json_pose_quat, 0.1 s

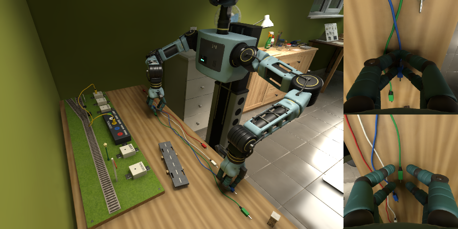R 435 -31 59, -1 0 -100, 99 -12 -1, 18, tips 19 -17 131, 19 17 131, -19 17 131, -19 -17 131. L 402 516 16, 0 -1 -100, -100 -1 0, 0, tips 19 3 131, 19 -5 133, -19 -12 131, -19 9 130. Base. Camera 818 783 605, -43 -72 -55, -87 50 3
{"right": {"position": [0.435, -0.031, 0.059], "rotation": [0.002, -0.747, -0.665, 0.002], "gripper": 0.018, "thumb": [0.019, -0.017, 0.131], "index": [0.019, 0.017, 0.131], "middle": [-0.019, 0.017, 0.131], "ring": [-0.019, -0.017, 0.131]}, "left": {"position": [0.402, 0.516, 0.016], "rotation": [0.001, 0.712, -0.703, 0.004], "gripper": 0.000, "thumb": [0.019, 0.003, 0.131], "index": [0.019, -0.005, 0.133], "middle": [-0.019, -0.012, 0.131], "ring": [-0.019, 0.009, 0.130]}, "base": [0.000, 0.000, 0.000]}

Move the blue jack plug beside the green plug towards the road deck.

{"right": {"position": [0.435, -0.031, 0.060], "ring": [-0.019, -0.018, 0.131]}, "left": {"position": [0.401, 0.515, 0.032], "rotation": [0.001, 0.711, -0.703, 0.003], "thumb": [0.019, -0.027, 0.108], "index": [0.019, 0.040, 0.090], "middle": [-0.019, 0.032, 0.096], "ring": [-0.019, -0.033, 0.096]}}
